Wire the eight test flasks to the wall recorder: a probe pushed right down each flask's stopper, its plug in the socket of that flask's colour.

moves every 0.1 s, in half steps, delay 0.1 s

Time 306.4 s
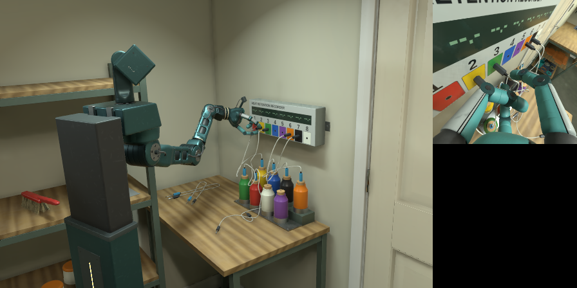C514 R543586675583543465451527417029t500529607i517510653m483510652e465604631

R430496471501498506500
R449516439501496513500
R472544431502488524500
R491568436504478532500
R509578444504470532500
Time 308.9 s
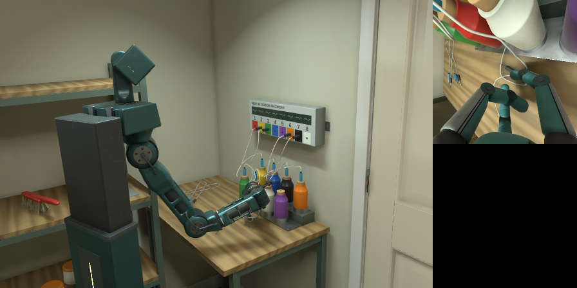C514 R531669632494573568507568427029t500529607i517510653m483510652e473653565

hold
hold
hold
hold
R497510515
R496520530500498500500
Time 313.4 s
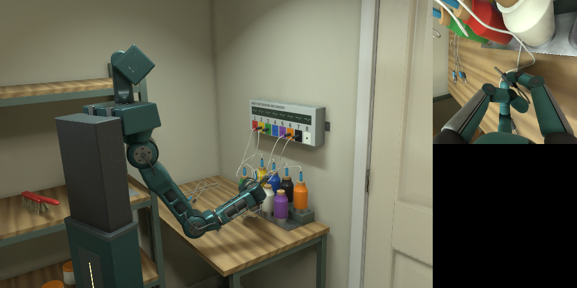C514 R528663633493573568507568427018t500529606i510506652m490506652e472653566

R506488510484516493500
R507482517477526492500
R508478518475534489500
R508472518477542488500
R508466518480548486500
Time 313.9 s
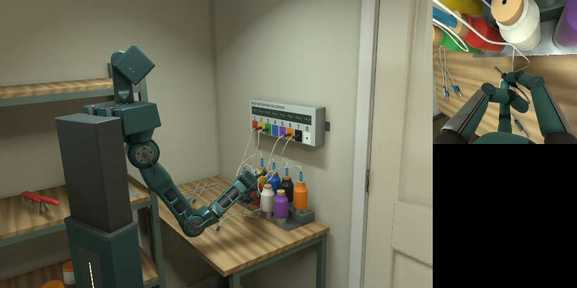C514 R530658636515585551492553415018t500529606i510506652m490506652e469654571

R507462517486550483500
R507460517490548483500
R508458518493548483500
R511454524495548482500
R513446527497544479500
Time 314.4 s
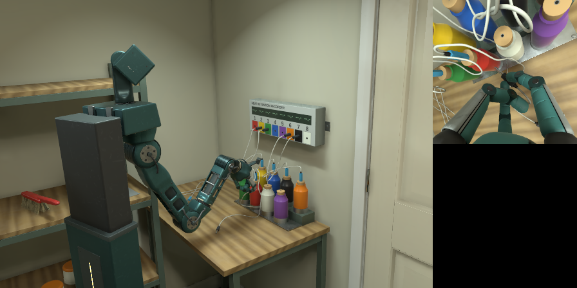C514 R533647641545584530462548421018t500529606i510506652m490506652e464654581

R515434531497542474500
R516418528496538472500
R515404526493534472500
R512392521490528474500
R507384517488522475500
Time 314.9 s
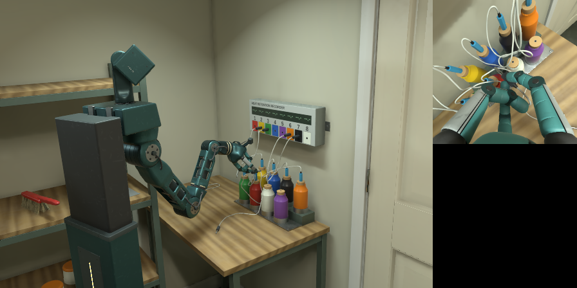C514 R538624648570571507451555433018t500529606i510506652m490506652e465645599

R505380513484516477500
R506380515483510478500
R509382525482504480500
R514390533483500482500
R526420538486496487500
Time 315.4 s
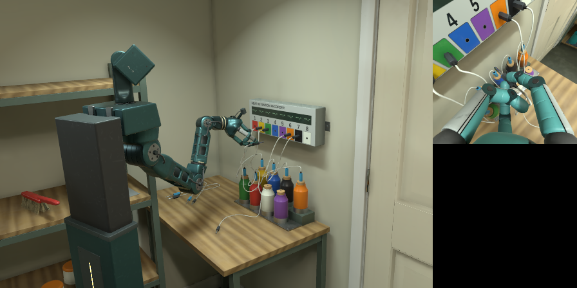C514 R541592653582556491456554428018t500529606i510506652m490506652e469626617

R538458538491496492500
R545490527
R542506513
R525508504
hold
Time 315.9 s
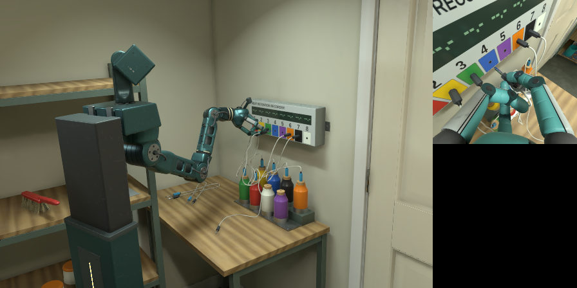C514 R550588659584553490458552425018t500529606i510506652m490506652e473620619

hold
hold
hold
hold
R508494507503502501500
R517490513504502500500
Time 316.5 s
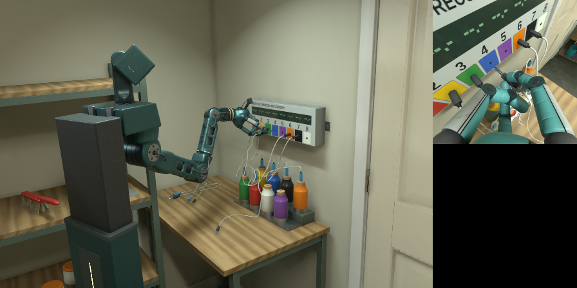C514 R550588659585553490459553426018t500529606i510506652m490506652e474619619

R519498512
R516510507
R512508505
R510502506
R511498507
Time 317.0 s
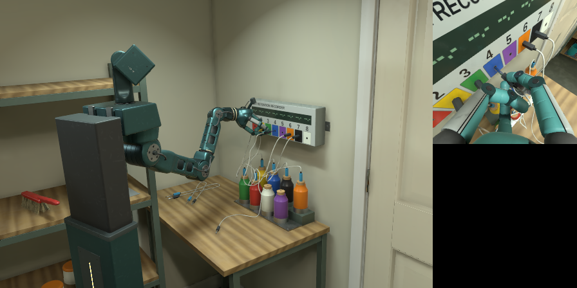C514 R555588662584553490458554427018t500529606i510506652m490506652e475617619

R512498509
R512498509
R512498509
hold
hold
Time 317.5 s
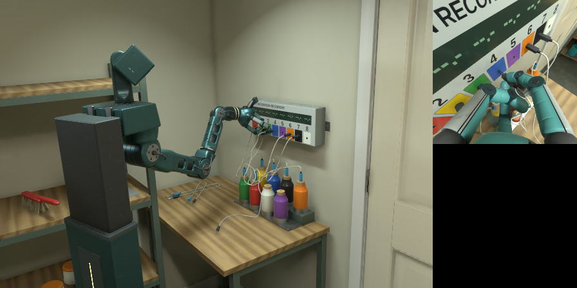C514 R557587663584553490458554427019t500529606i510506652m490506652e476615619

R507502505
hold
hold
Rt500500501i511506500m489506500
Ri511506499m489506499
Ri511506498m489506498
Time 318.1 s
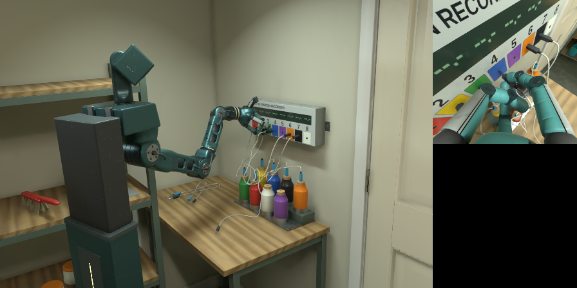C514 R558587664584553490458554427026t500529607i515509651m485509651e476615619

Rt500500499i507504500m493504500
Ri500500502m500500502
Ri497498502m503498502
hold
Rt500500501i497498501
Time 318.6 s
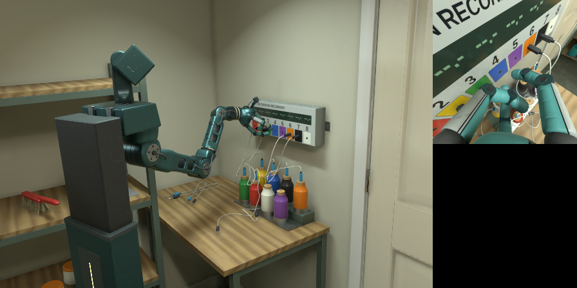C514 R558587664585553491458554427031t500529606i518511652m482511652e477615619

hold
hold
hold
hold
hold
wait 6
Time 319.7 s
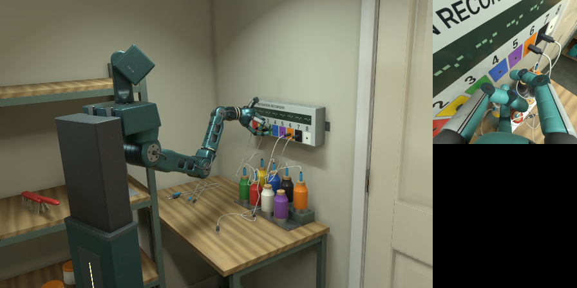C514 R558588664585553491458554427029t500529607i517510653m483510652e476615619

hold
R481498495
R462496485
R450506464499500503500
R449522444496500505500
R452548436488496507500
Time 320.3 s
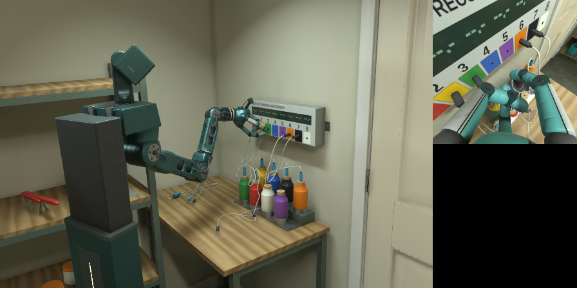C514 R548589657584554491458553426029t500529607i517510653m483510652e473622618

R454570436481490511500
R461586444473486513500
R468596456468482516500
R473604469464478518500
R479604480463474519500
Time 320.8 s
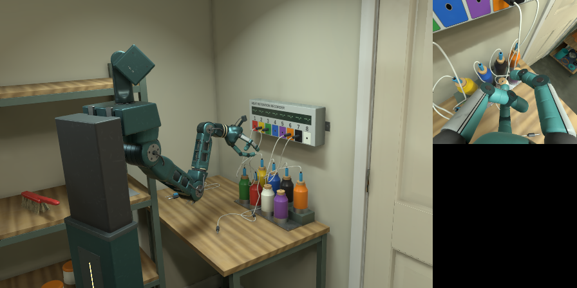C514 R538612644579561489465528410029t500529607i517510653m483510652e467638606

R483604487463472519500
R488602491463470519500
R489600493460466518500
R489598493460464518500
R489596493462462517500
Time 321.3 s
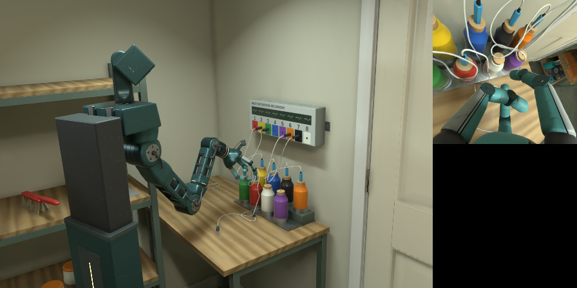C514 R534640641571569487493489401029t500529607i517510653m483510652e464647596

R491592492462460517500
R492590491463458516500
R493586492467456514500
R496574493473458513500
R500560496479464512500
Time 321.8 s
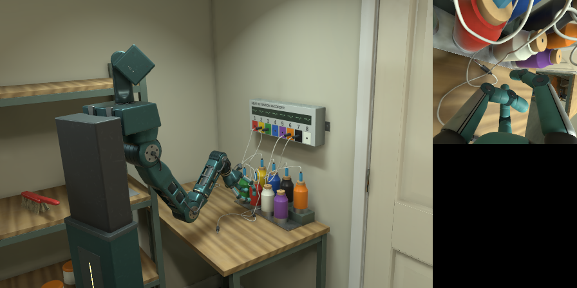C514 R532663639566575490533460414029t500529607i517510653m483510652e463651589

R501548497486476508500
R501538497493488504500
R499522498
hold
hold
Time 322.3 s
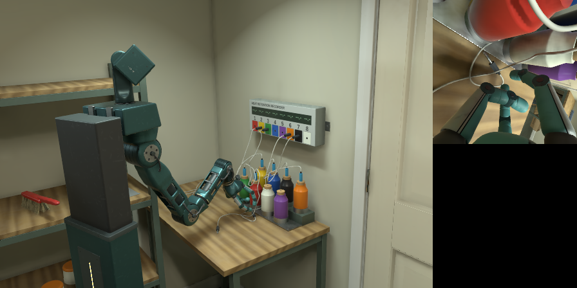C514 R532672638564577493544456422029t500529607i517510653m483510652e463652587

hold
hold
R502520496
R502540492501500502500
R500544493
R499534498
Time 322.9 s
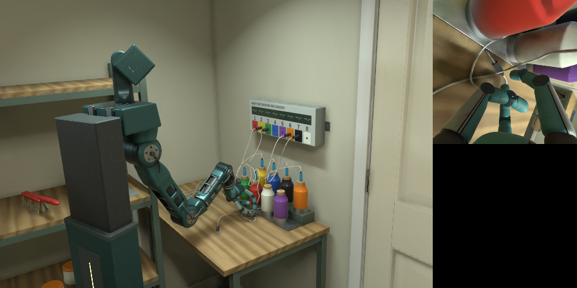C514 R532678637563577493544457421029t500529607i517510653m483510652e461653585

R500524500
R500514500
R500508500
Rm500500501
hold
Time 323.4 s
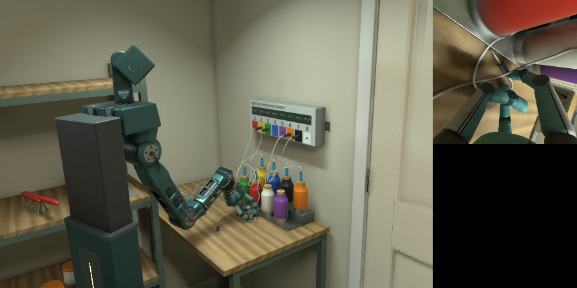C514 R532681637564577493544457421029t500529607i517510653m483510652e460654584

Rm499500502
Rm499501503
Rm498501503
Rm497502502
R501506490500500500500m496502501
R500506477499502498500m495503500
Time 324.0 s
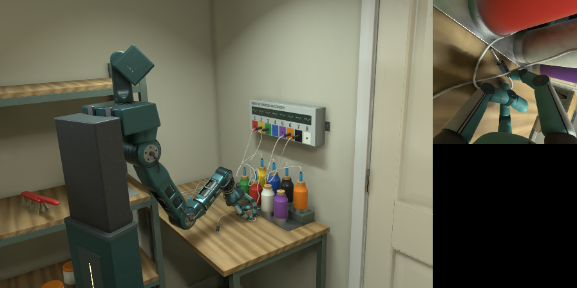C514 R532681637564577493544457421028t500529607i517510653m484509653e460654583

R496504454500504496500m493504500
R489502437500506493500m491505501
R478502430500506493500m491505501
R467502434500506493500m492505503
R459504440500508493500m495503504
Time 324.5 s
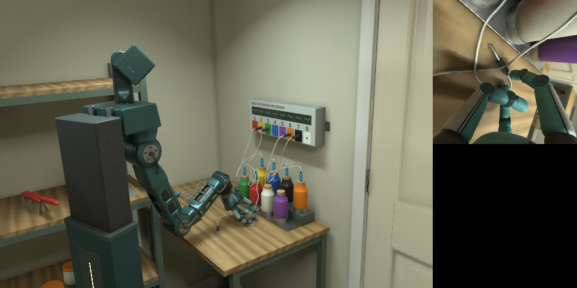C514 R528681624567573491539455420031t500529607i517510653m480511651e452660573

R456504442500508493500m498501504
R457504449499506494500m501499504
R464504458500506496500m501499504
R484502484m500500503
R504496507m496502501
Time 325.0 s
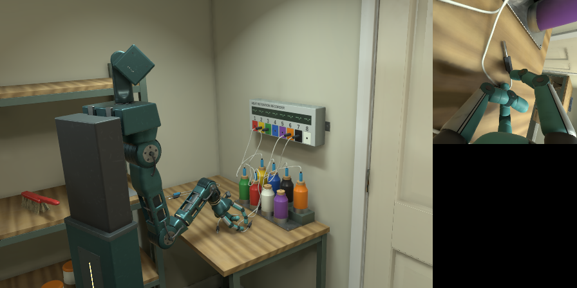C514 R519681611571569488532453417026t500529607i517510653m486508654e441663563

R514478517m493504498
R513456515m493504498
R507460508m499501498
R501482502m502499499
hold
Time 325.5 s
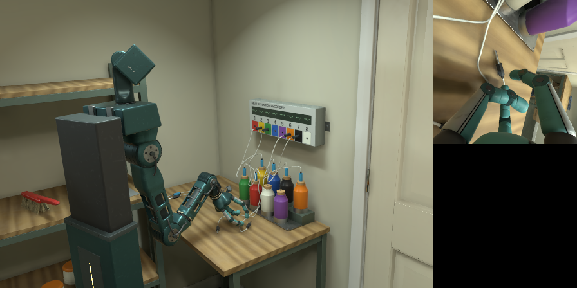C514 R521674614571570488532453418031t500529607i517510653m480512653e446662568

hold
hold
hold
hold
hold
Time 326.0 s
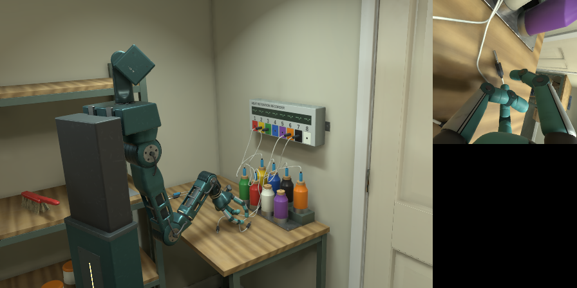C514 R521674614571569488532453417029t500529607i517510653m482510653e446662568

hold
hold
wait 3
R503492498509506504500
R507484496519512510500
R510478494529516514500
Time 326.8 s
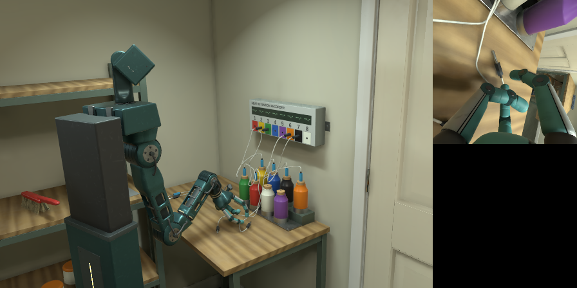C514 R521672614568572490529460413029t500529607i517510653m482510652e447661569

R513474490536518519500
R514474488542522525500
R513476486545524527500
R511480487546524529500
R509486488546524531500
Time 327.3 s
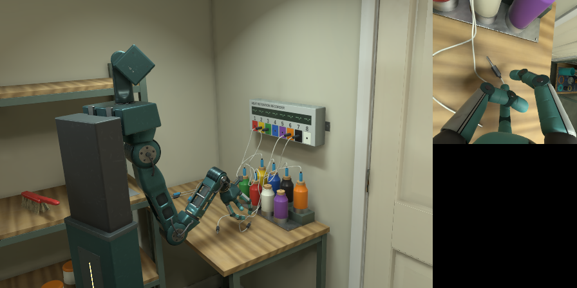C514 R524666611550586509514502401029t500529607i517510653m482510652e453660566

R509492488545524534500
R507496489545522534500
R506500490545522534500
R504506491543522535500
R502508492538520534500
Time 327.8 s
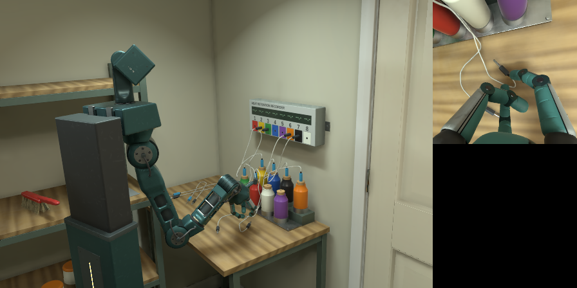C514 R525666609526589538486542410029t500529607i517510653m482510652e455660560

R503512494530516529500
R502520496519510517500
R500526500508504507500
R498518501
R498508501500500500500
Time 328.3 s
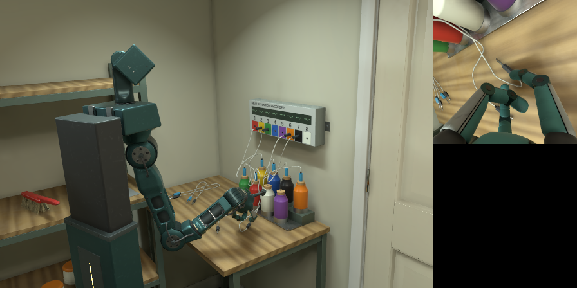C514 R525670609517585550472553420029t500529607i517510653m482510652e452661558

R500502500
hold
hold
hold
hold
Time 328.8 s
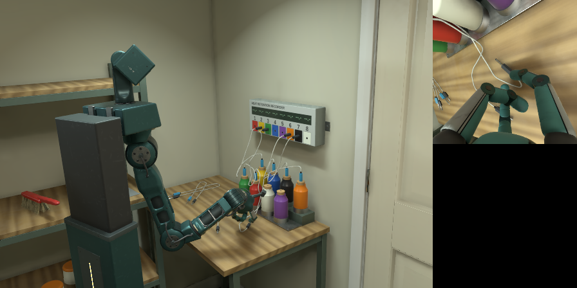C514 R525670609517585550472553420029t500529607i517510653m482510652e452661558

R502510508500502500500
R503518514
R504524519500502500500
R505524518500502500500
R504526516500502500500
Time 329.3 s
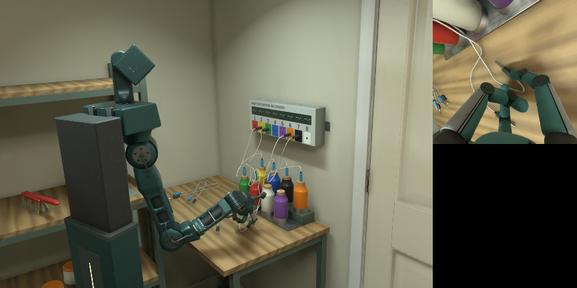C514 R526675612518585550471553420029t500529607i517510653m482510652e451661559

R504528511
R503524505
R501518502
hold
hold
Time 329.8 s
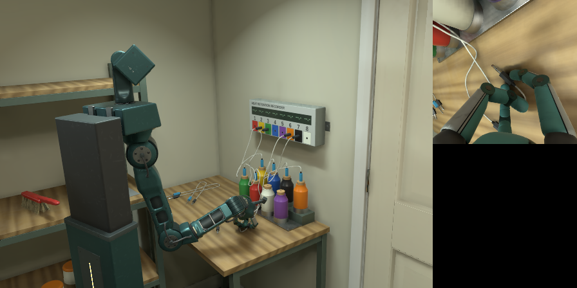C514 R527680614518585550471553420029t500529607i517510653m482510652e450662559

hold
hold
Ri483490493m518490494
hold
Rm515491494
Ri481489489m519489489
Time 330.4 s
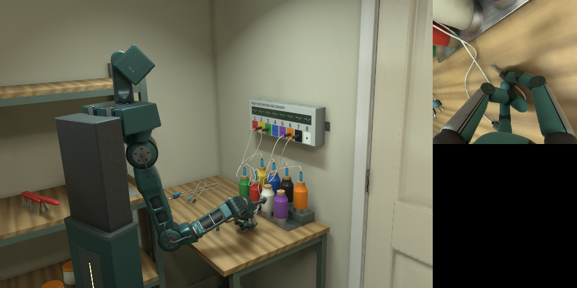C514 R527680614518585550471553420019t500529607i510506652m490506652e450662559

Ri481489488m519489488
hold
hold
Rt500500499
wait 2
Rt500500501i511506500m489506500
Ri511506499m489506499
Ri511506498m489506498
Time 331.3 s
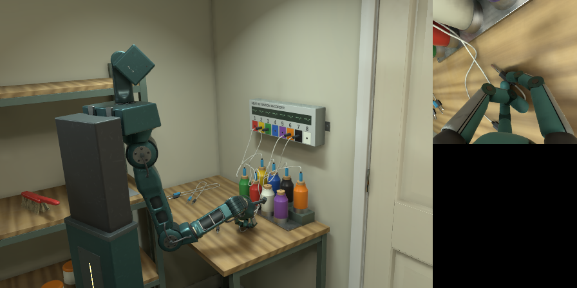C514 R527680614518585550471553420022t500529606i512507651m488507651e450662559

Ri507504500m493504500
Ri500500502m500500502
Ri497499502m503498502
hold
Ri497498500m504498500
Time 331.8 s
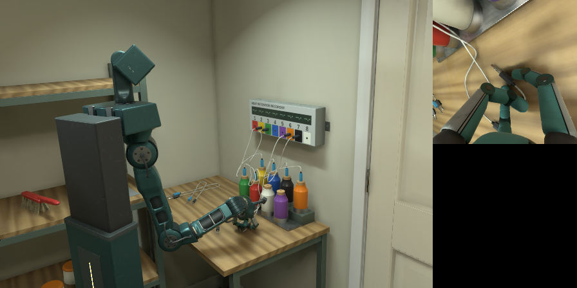C514 R527680614518585550471553420032t500529607i519511652m481511652e450662559

Rm502499500
hold
hold
Rm499500500
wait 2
R500502500
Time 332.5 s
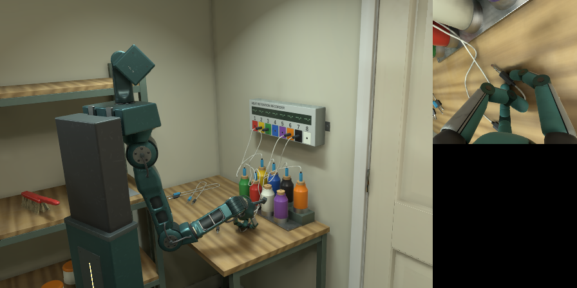C514 R527680614518585550471553420029t500529607i517510652m483510652e450662559

hold
hold
hold
Rm500500501
Ri491495501
Ri483490494m511493499
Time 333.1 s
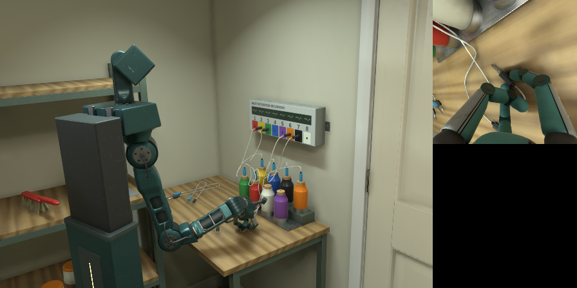C514 R527680614518585550471553420029t500529607i517510652m483510652e450662559

Ri484491493m518489492
Ri484491489
Ri480488485
Ri479488484
hold
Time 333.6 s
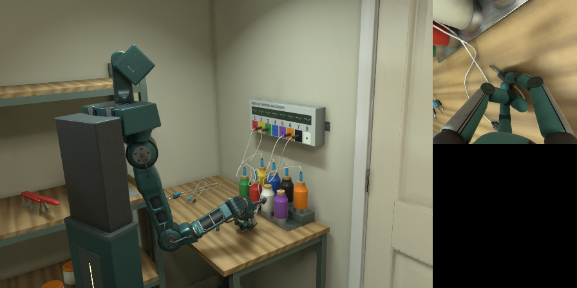C514 R527680614518585550471553420019t500529607i508505651m486508653e450662559

Rm516491491
hold
Ri480489485
hold
hold
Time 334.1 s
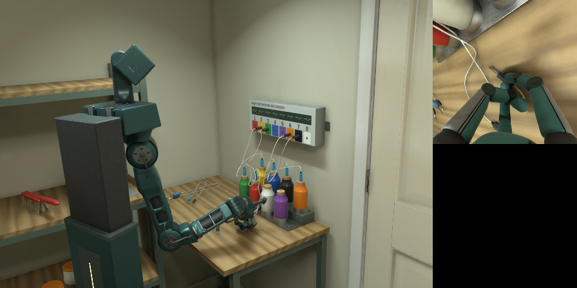C514 R527680614518585550471553420019t500529607i508504651m486508653e450662559

hold
R498478501
R501456502499500498500
R520446507492506491500
R540448514482512480500
R555452519475520473500
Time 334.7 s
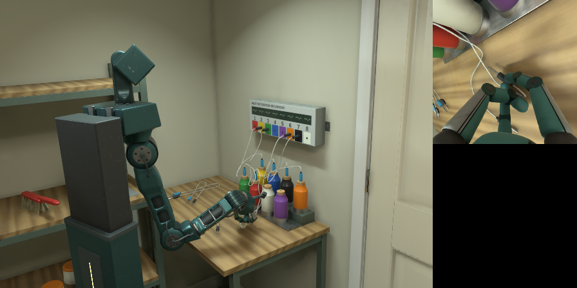C514 R530672615524586545471551419020t500529607i507504651m486508653e454661561

R559456522470524469500
R548462523465524467500
R532468523462522469500
R513472523459522473500
R500472521459522477500
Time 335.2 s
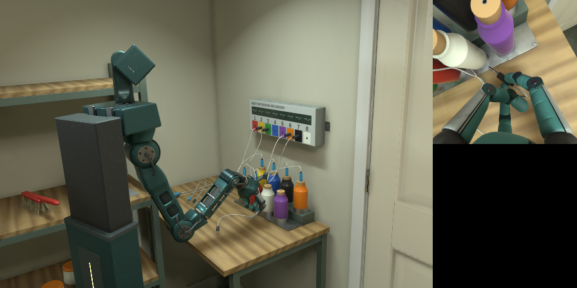C514 R542662620553584511466533412019t500529607i507504651m486508653e460657573

R492454518462526482500
R488432519470530485500
R490414535488528491500
R497408555506520494500
R512414574521508497500
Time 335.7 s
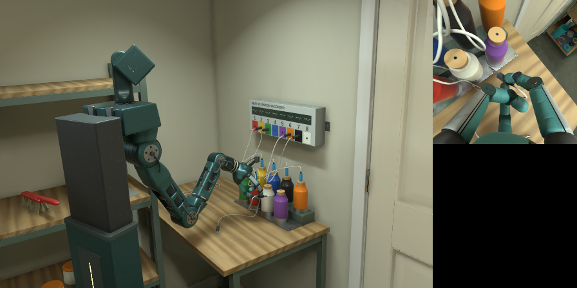C514 R541645627562576478448518416020t500529607i507504651m485508654e465649591

R526424582528496496500
R535422572528490489500
R535412554523490480500
R523398528509500472500
R506390510497514470500
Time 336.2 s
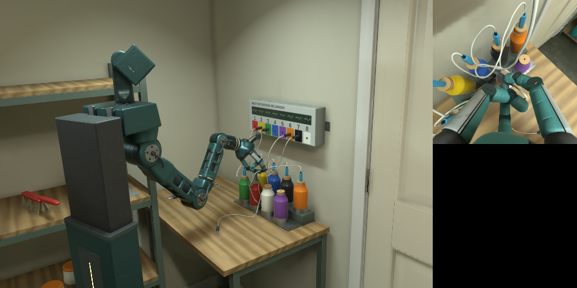C514 R548622645570571496454541421019t500529607i507504651m485508654e472638602

R489390513486522471500
R478394526481524474500
R467400542475522477500
R463414551473518481500
R485440550474512487500
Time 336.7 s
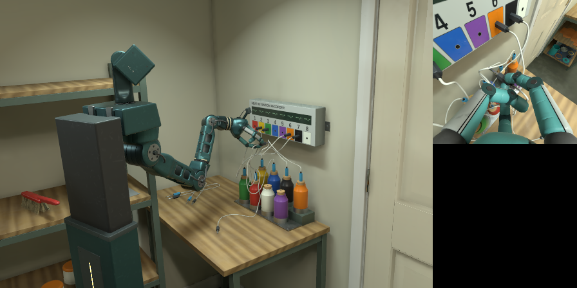C514 R544593651582550472449539423020t500529607i507504651m485508654e468622621

R513470543482506492500
R535494526
R540506509
R528506500
R509502499
